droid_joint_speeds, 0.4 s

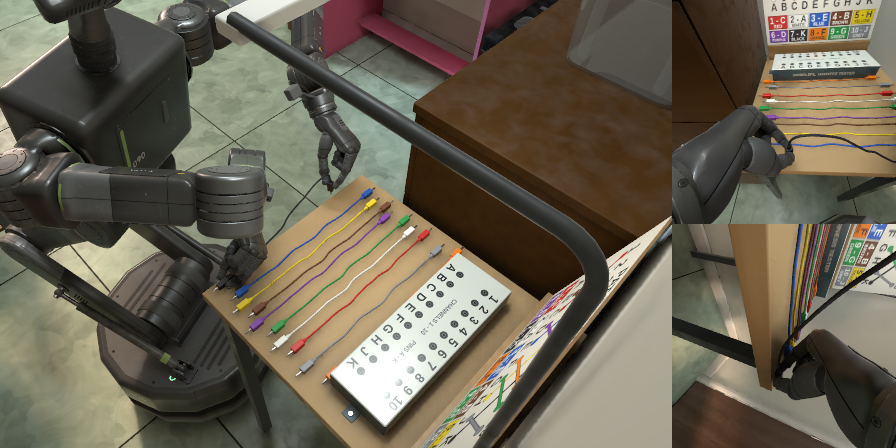R joints 107 -11 -124 112 95 -115 120, 297 -106 12, -32 -78 -54, 94 -34 -7, 1, tips 15 36 125, 15 60 127, 6 44 74, -10 40 66, -21 39 59. L joints 97 77 -101 140 48 -42 88, 402 160 69, -2 -53 -85, -100 4 0, 0, tips 15 -37 125, 16 -60 126, 7 -45 63, -10 -43 56, -22 -41 51. Torso joints 177. Base. Camera 714 -543 900, -24 57 -79, 92 39 0

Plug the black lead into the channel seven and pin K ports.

[0.07, 0.09, 0.13, 0.14, -0.02, 0.00, 0.11, 1.00, 0.007, 0.041, -0.016, 0.008, -0.040, -0.018, 0.000, 0.002, -0.012, 0.000, 0.001, -0.013, 0.001, 0.002, -0.010, 0.01, -0.01, 0.01, 0.00, 0.01, -0.01, 0.00, 1.00, 0.000, 0.000, 0.000, 0.000, 0.000, 0.000, 0.000, 0.000, 0.000, 0.000, 0.000, 0.000, 0.000, 0.000, 0.000, -0.001, 0.000, 0.000, 0.000]
